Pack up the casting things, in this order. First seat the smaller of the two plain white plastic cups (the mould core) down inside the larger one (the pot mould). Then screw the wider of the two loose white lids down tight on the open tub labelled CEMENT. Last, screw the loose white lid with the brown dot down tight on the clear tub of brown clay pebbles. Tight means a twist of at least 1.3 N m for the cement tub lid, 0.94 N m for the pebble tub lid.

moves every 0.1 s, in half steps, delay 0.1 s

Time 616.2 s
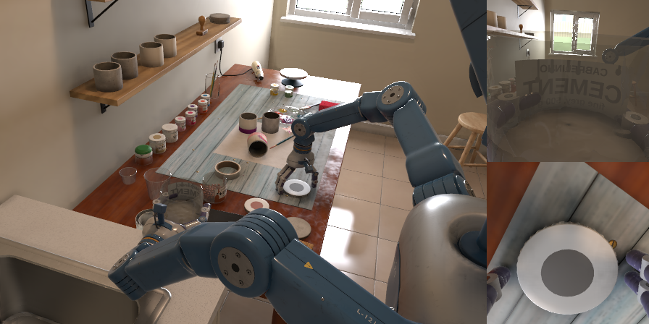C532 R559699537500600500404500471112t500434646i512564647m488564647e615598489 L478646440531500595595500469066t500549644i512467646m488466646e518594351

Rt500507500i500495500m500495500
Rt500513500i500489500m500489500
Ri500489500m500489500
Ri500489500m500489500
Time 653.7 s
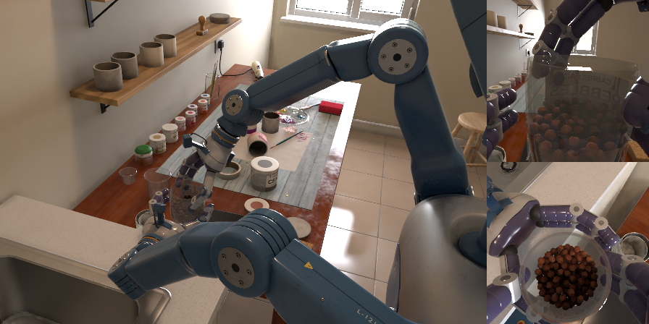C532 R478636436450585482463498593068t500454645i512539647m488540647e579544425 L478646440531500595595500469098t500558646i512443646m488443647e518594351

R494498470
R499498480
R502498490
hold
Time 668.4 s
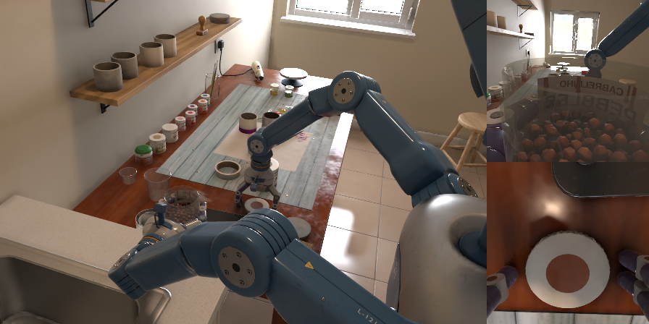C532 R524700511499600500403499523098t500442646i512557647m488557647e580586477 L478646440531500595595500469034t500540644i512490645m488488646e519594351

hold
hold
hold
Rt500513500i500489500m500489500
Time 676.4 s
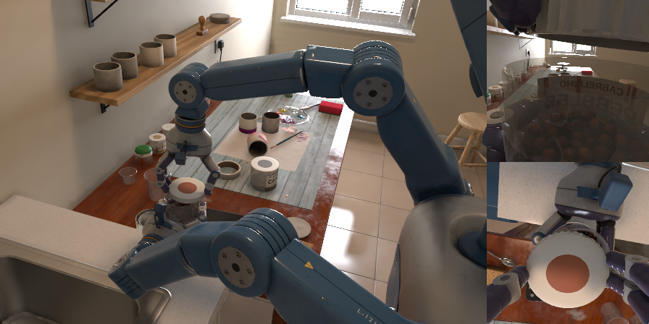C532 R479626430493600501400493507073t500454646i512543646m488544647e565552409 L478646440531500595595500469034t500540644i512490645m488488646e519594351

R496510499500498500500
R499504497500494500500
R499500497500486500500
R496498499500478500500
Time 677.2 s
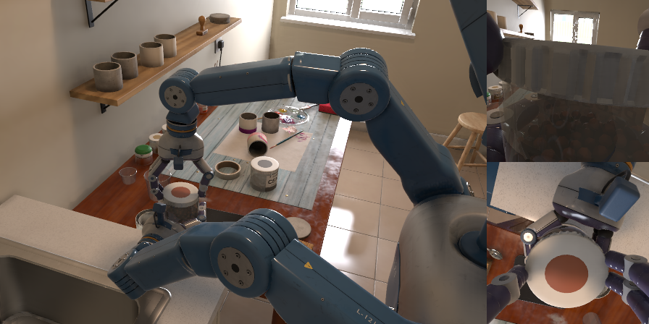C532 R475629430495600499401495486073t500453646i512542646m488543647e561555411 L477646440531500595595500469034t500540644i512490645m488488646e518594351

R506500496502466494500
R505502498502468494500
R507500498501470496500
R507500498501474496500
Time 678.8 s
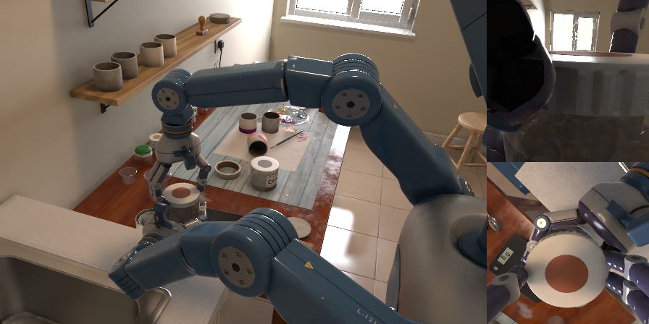C532 R476630430501600500413501450073t500453646i512542646m488543647e558558411 L478646440531500595595500469034t500540644i512490645m488488646e519594351

hold
hold
R508502496504498499500
R506506496506502500500
R506504496504522501500
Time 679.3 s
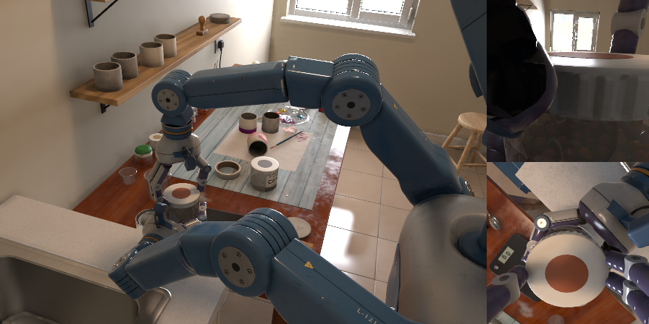C532 R476630430501600502413502450073t500453646i512542646m488543647e558558411 L478646440531500595595500469034t500540644i512490645m488488646e519594351

R505500498502548501500
R504500499502574501500
R504500499500594500500
R505500498500602500500
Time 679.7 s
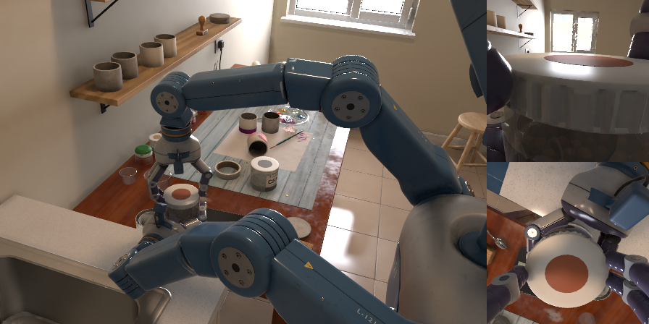C532 R476630430502600503401502488073t500453646i512542646m488543647e558558410 L478646440531500595595500469034t500540644i512490645m488488646e519594351

R505500498500604500500
R505500498502604501500
R506500500500606500500
R506500500500604500500
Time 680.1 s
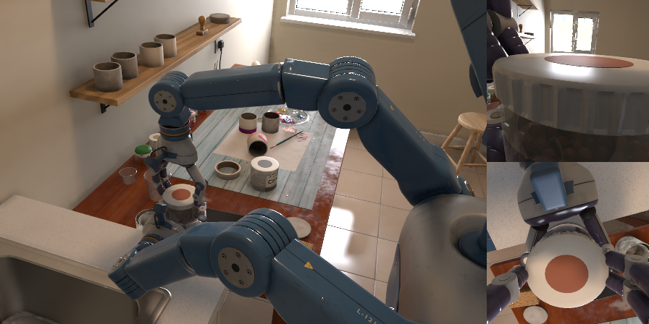C532 R475630430503600501419502558073t500453646i512542646m488543647e557559411 L478646440531500595595500469034t500540644i512490645m488488646e518594351

R506500500500606500500
R507500498500604500500t500524496i500482498m500480497
R507498498500598500500
R507498498500564500500
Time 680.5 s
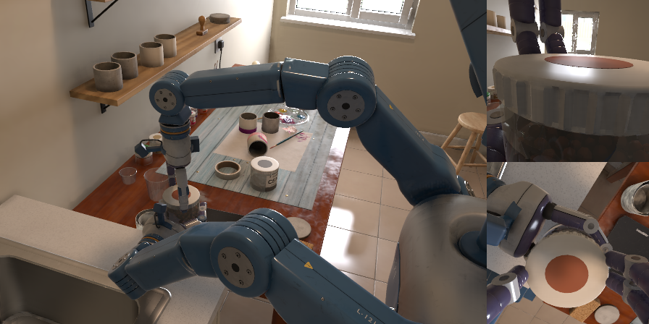C532 R475631430503600499481502598073t500453645i512542646m488543647e557559412 L478646440531500595595500469034t500540644i512490645m488488646e518594351

hold
R506500496
hold
hold
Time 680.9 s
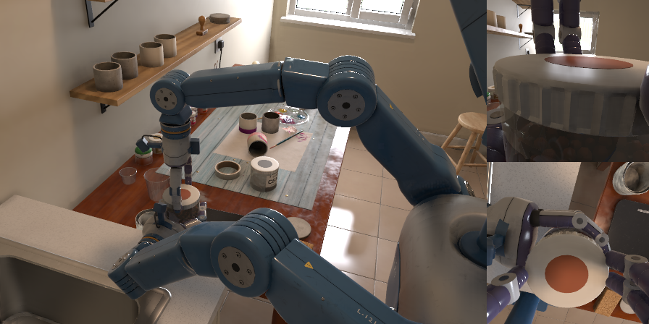C532 R475631430503600498500502600073t500453645i512542646m488543646e557559413 L478646440531500595595500469034t500540644i512490645m488488646e519594351

hold
hold
hold
hold
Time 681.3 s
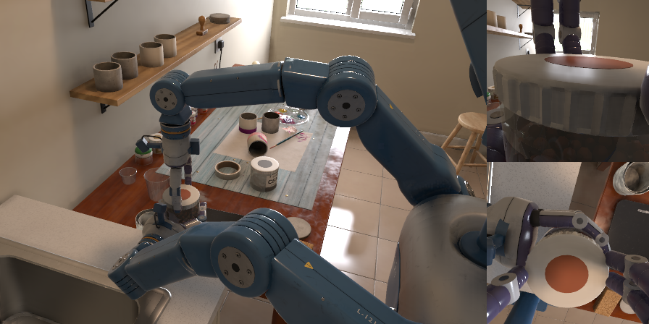C532 R475631430503600498500502600073t500453645i512542646m488543646e557559413 L478646440531500595595500469034t500540644i512490645m488488646e518594351

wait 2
Rt500513499i500491499m500490499
Rt500499500i500499500m500500501
Rt500498500i500502500m500502500
Rt500496500i500504500m500504500
Rt500494500i500508500m500507500
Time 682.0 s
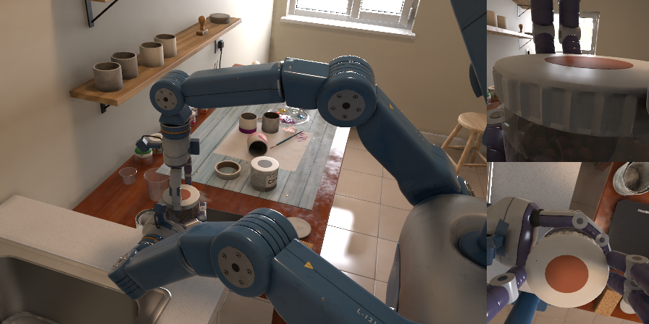C532 R475631430503600498500502600076t500451645i512544646m488545647e557559413 L478646440531500595595500469034t500540644i512490645m488488646e519594351

Ri500508500
Rt500499500i500505500m500504500
hold
hold
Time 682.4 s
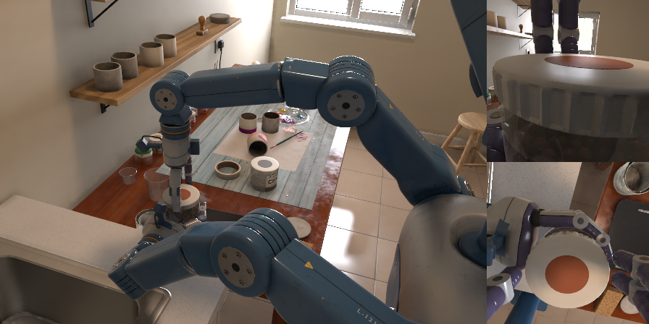C532 R476631430503600498500502600088t500447645i512551646m488551647e557559413 L478646440531500595595500469034t500540644i512490645m488488646e519594351

R507502498503500503500
R507508498504488506500
R508512496502466505500
R508510496499438502500
R505506498500414500500
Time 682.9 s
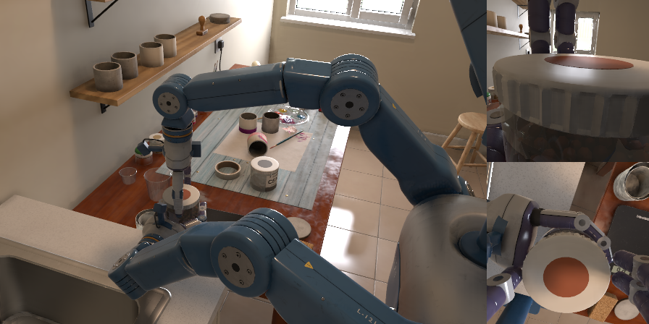C532 R476632430500600500490500599087t500447645i512551646m488551647e558558411 L478646440531500595595500469034t500540644i512490645m488488646e519594351

R504502499500398500500
R505498498500396500500
R506496496498396499500
R506498496498396499500
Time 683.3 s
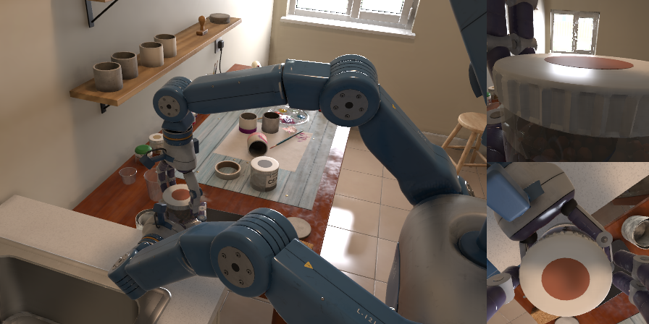C532 R476634431500600500430500571087t500447645i512551646m488551647e558558411 L478646440531500595595500469034t500540644i512490645m488488646e519594351

R505500498497396501500
R505498498499396502500
R506496496500396500500
R506498496500394500500
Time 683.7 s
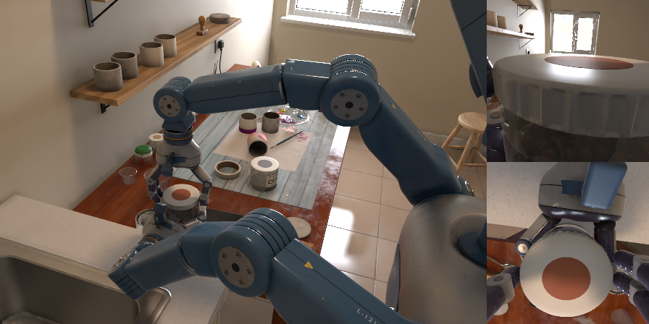C532 R476633430500600500400500504087t500447645i512551646m488551647e558558411 L478646440531500595595500469034t500540644i512490645m488488646e519594351

R506500496500418500500
R505498498500460500500
R505498498500488500500
hold
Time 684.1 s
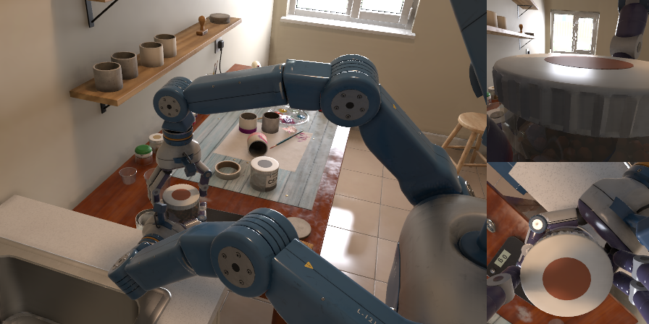C532 R476633430500600500413500450087t500447645i512551646m488551647e558558411 L478646440531500595595500469034t500540644i512490645m488488646e519594351

hold
Rt500515500i500487500m500489500
R506498496502500501500
Rt500512500i500487500m500489500
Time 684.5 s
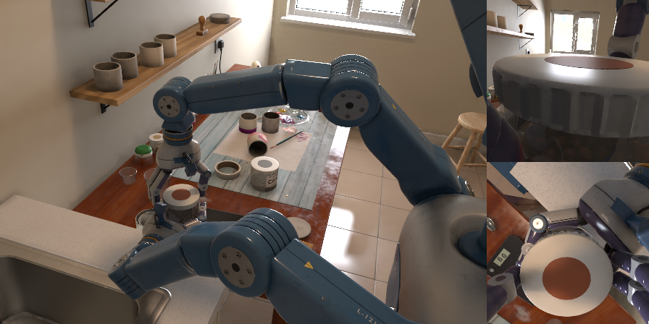C532 R476634430500600500413500450077t500453645i512546646m488547647e558558411 L478646440531500595595500469034t500540644i512490645m488488646e519594351

Rt500497500i500499500m500501500
R506498496499506502500t500506500i500493500m500494500
R505498498499514502500t500517499i500486499m500488499
R505498498500532500500t500526497i500481498m500482498
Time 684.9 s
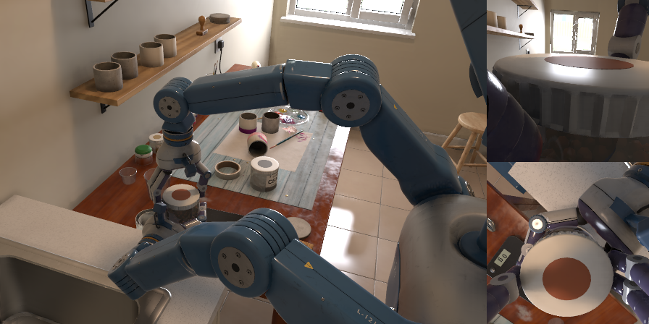C532 R476634430500600501412500452074t500452646i512544647m488543647e558558411 L478646440531500595595500469034t500540644i512490645m488488646e519594351

R505496498500550500500
R505498498499574502500t500528495i500479497m500481497
R505496498501594503500t500527495
R505496498501604503500
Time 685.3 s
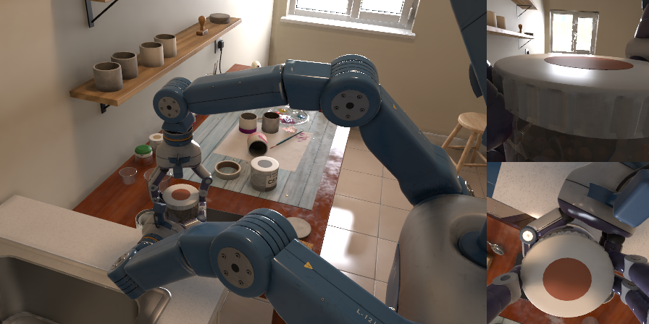C532 R476634430500600501400500492071t500455646i512542646m488541647e558558411 L478645440532500595595500468034t500540644i512490645m488488646e518594351

R503496497501604503500t500526496
R505496498501604503500
R505496498499602502500
R505496498501584504500
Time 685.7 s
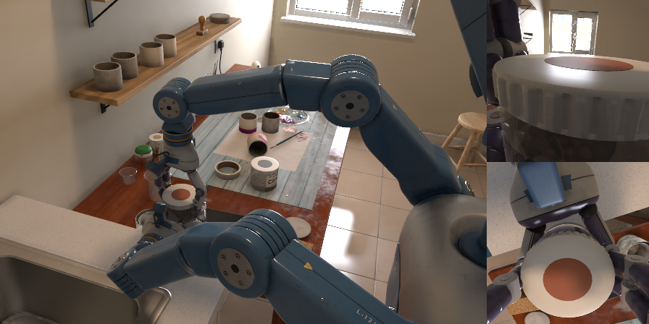C532 R476634430501600501422500562070t500455645i512542646m488541647e558558411 L478645440532500595595500468034t500540644i512490645m488488646e518594351

R505496498501566503500
R505496498501552503500
R503496499499542502500
R503496499501526503500
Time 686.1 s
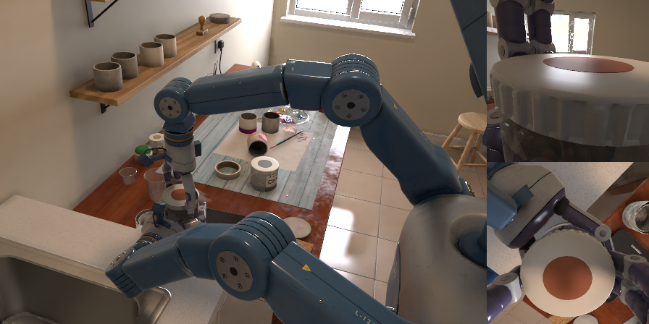C532 R476634430500600501455499589070t500454645i512541647m488540646e558558411 L478645440534500594594500466032t500538643i512490645m488488646e518595350

hold
hold
hold
R503496499502520501500
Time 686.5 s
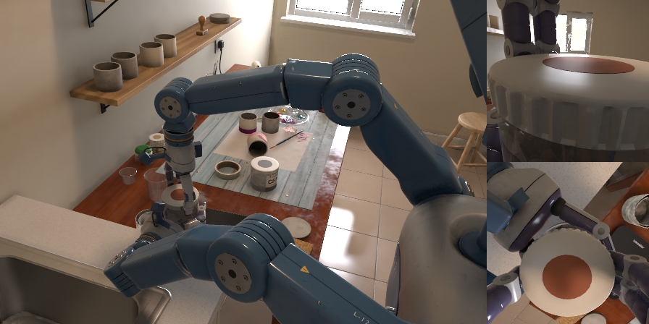C532 R476634430500600501459499591069t500455645i512541647m488540646e558558411 L478645440536499593593500464032t500538643i512490645m488488646e517596350

R503496499502530501500 Lm500522492
R501496498501524503500
hold
hold
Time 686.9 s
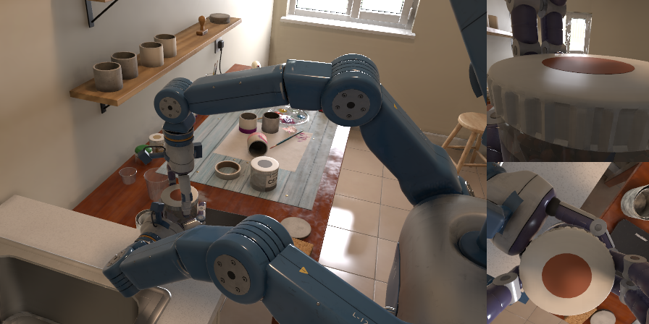C532 R476634430500600501468499595069t500454645i512542647m488540646e558558411 L478645440536499593593499464032t500538643i512490645m488488646e517597350

hold
Rt500513499i500490499m500492499
Rt500499500i500499500m500500501
Rt500498500i500502500m500502500
Rt500497500i500504500m500504500
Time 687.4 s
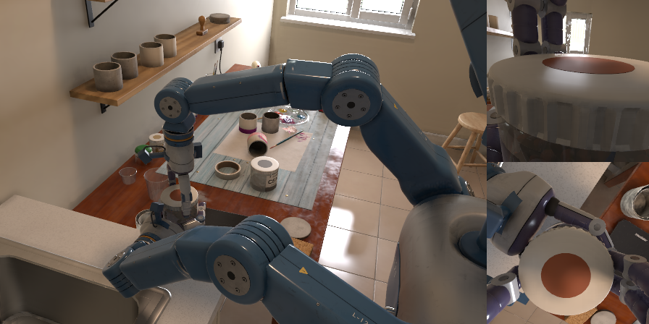C532 R476634430500600501469499595073t500452645i512542647m488541647e558558411 L478645440536499593593499464032t500538643i512490645m488488646e517597350

Rt500494500i500509500m500511499
Ri500510500m500512499
R507498498500502500500i500506500m500509500
Rt500501500m500502500
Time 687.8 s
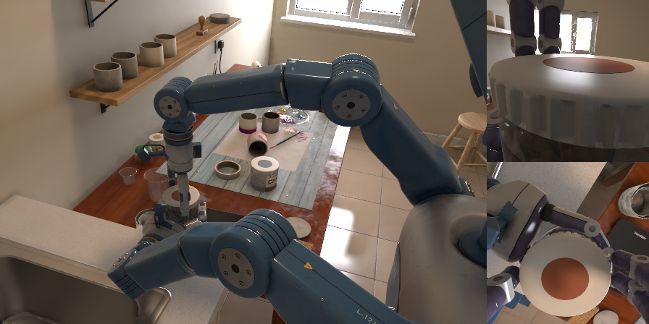C532 R476633430499600501472499596088t500446645i512551647m488551646e558558411 L478646440532500595595500468032t500538643i512490645m488488646e518594351

hold
hold
R506498496499500502500
R506498496498500506500
R505498498496500511500
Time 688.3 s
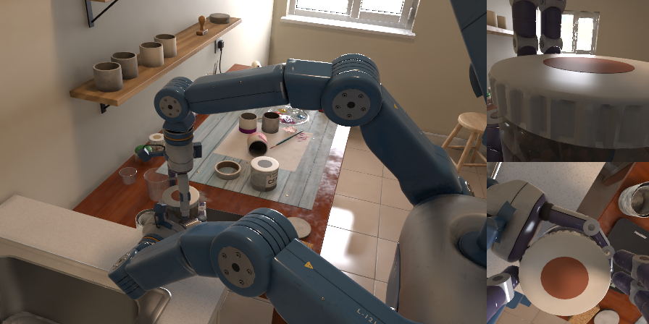C532 R476633430499600501473499596088t500447645i512552647m488552646e559558411 L478646440531500595595500469032t500538643i512490645m488488646e519594351

R506496500495500519500
R506496500493498525500
R507496498491498531500
R507496498490498535500
